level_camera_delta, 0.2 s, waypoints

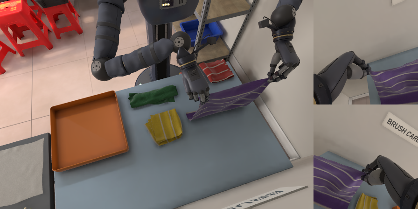R 156 601 323, 28 93 -24, 21 -31 -93, 0, tips 16 39 125, 25 49 125, 5 49 126, -10 43 56, -22 42 51. L 416 584 397, -22 89 -39, -38 29 88, 0, tips 15 -42 125, 25 -50 126, 7 -47 126, -10 -43 56, -22 -42 51. Base. Camera 847, -3 89 45, 100 3 0

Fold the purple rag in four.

R506511484501500500501t501518494i496491497m500492496r499500500l500500501 L505511483500500500500t501482494i496510496m498508496r500500500l500500500 B500500500
